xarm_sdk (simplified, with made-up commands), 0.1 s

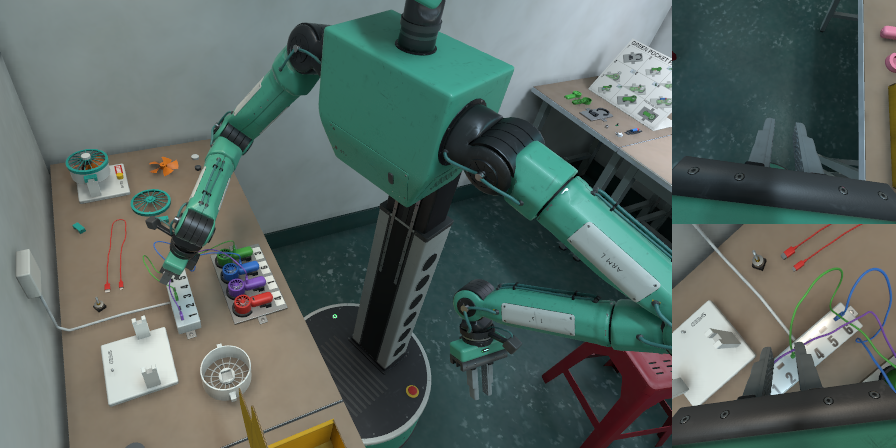R 506 -286 145, 29 -33 -90, -76 -65 -1, 25. L 167 438 193, 20 51 -84, 93 -37 -1, 22. Base. Camera 795 531 1126, -54 -49 -69, -73 67 9
right.set_servo_cartesian([506.0, -286.3, 145.0, -179.6, -26.3, -49.6])
right.set_gripper_position(192)
left.set_servo_cartesian([166.6, 438.1, 193.0, -179.6, -33.0, 68.2])
left.set_gripper_position(170)
base.move(0.0, 0.0, 0.0)

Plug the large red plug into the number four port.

right.set_servo_cartesian([518.4, -313.2, 149.7, -179.6, -19.8, -56.3])
left.set_servo_cartesian([166.6, 438.2, 192.9, -179.6, -33.1, 68.2])
